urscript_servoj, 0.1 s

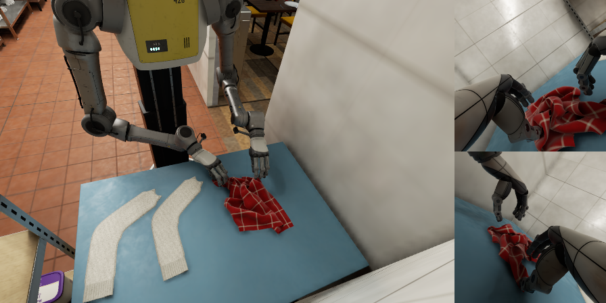R joints 0 13 -65 87 -70 -44 91, 435 66 873, 52 17 -84, 80 26 54, 49, tips 13 18 134, 25 83 135, 6 84 135, -11 84 131. L joints -17 16 -19 114 17 -24 -8, 500 201 921, 51 -20 -84, -78 31 -54, 50, tips 13 -18 134, 25 -84 136, 6 -84 135, -11 -85 131. Torso joints 929. Base. Camera 872 -219 1642, -54 38 -75, 48 87 10
servoj([0.0033, 0.2278, -1.1276, 1.5215, -1.2240, -0.7672, 1.5797]) # right
rq_move(134) # right
set_thumb([0.013, 0.018, 0.134]) # right
set_index([0.025, 0.083, 0.135]) # right
set_middle([0.006, 0.084, 0.135]) # right
set_ring([-0.011, 0.084, 0.131]) # right
servoj([-0.2969, 0.2707, -0.3328, 1.9975, 0.2946, -0.4149, -0.1447]) # left
rq_move(132) # left
set_thumb([0.013, -0.018, 0.134]) # left
set_index([0.025, -0.084, 0.136]) # left
set_middle([0.006, -0.084, 0.135]) # left
set_ring([-0.011, -0.085, 0.131]) # left
set_torso([0.929])
set_base([0.000, 0.000, 0.0000])

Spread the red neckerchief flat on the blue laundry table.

servoj([0.0045, 0.2283, -1.1280, 1.5134, -1.2321, -0.7653, 1.5910]) # right
rq_move(115) # right
set_thumb([0.012, 0.011, 0.135]) # right
servoj([-0.3115, 0.2080, -0.3580, 1.9627, 0.2489, -0.3894, -0.1700]) # left
set_thumb([0.013, -0.017, 0.134]) # left
set_middle([0.006, -0.084, 0.136]) # left
set_base([0.000, 0.000, -0.0003])
